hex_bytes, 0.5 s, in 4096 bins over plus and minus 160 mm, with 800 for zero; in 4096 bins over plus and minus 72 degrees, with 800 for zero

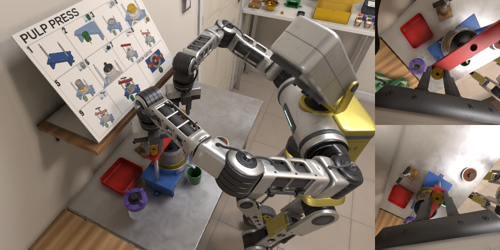R -24 652 718, -5 100 4, 96 4 28, 30. L -112 653 544, -5 100 4, 96 4 26, 30. Base. Camera 894, -1 71 71, 100 1 0

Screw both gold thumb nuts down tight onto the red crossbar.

80180A8028017FE9CAFFF7FD7FB8007FD7F8902FFF800800800
